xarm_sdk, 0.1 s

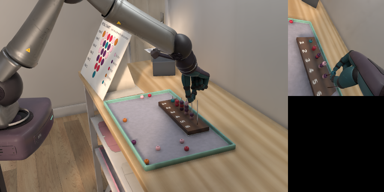R 612 208 112, 0 -1 -100, 52 86 -1, 3, tips 15 35 124, 15 60 125, 7 45 62, -11 42 56, -22 42 50. Camera 521 -921 598, -6 92 -39, 100 4 -5
arm.set_servo_cartesian([612.1, 208.3, 111.5, -179.6, 0.1, 149.0])
arm.set_gripper_position(27)
arm.move_thumb(15.5, 34.7, 124.3)
arm.move_index(15.5, 60.5, 125.4)
arm.move_middle(6.5, 44.9, 62.3)
arm.move_ring(-10.6, 42.4, 55.9)
arm.move_little(-22.3, 41.8, 50.5)

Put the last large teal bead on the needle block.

arm.set_servo_cartesian([612.1, 208.2, 97.2, -179.7, 0.1, 149.0])
arm.set_gripper_position(0)
arm.move_thumb(15.9, 44.2, 121.3)
arm.move_index(16.6, 50.8, 122.3)
arm.move_middle(6.5, 45.0, 62.2)
arm.move_ring(-10.3, 42.2, 56.2)
arm.move_little(-21.7, 41.3, 50.6)
